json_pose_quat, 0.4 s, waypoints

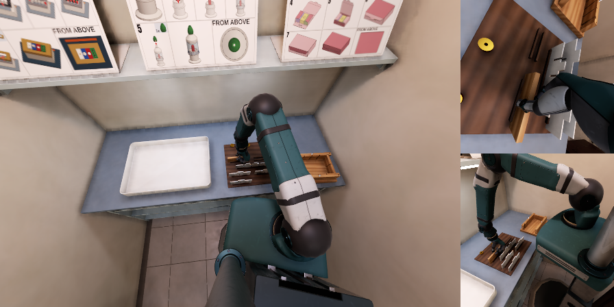R 451 221 54, -10 50 -86, -23 -85 -47, 0, tips 45 35 123, 20 42 116, 5 36 71. Base. Camera 4 185 964, 47 9 -88, 18 -98 0
{"arm": {"position": [0.451, 0.221, 0.054], "rotation": [0.254, -0.959, 0.098, 0.078], "gripper": 0.000, "thumb": [0.045, 0.035, 0.123], "index": [0.020, 0.042, 0.116], "middle": [0.005, 0.036, 0.071]}, "base": [0.000, 0.000, 0.000]}

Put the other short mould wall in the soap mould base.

{"arm": {"position": [0.451, 0.221, 0.055], "thumb": [0.035, 0.032, 0.125], "index": [0.020, 0.041, 0.116]}}
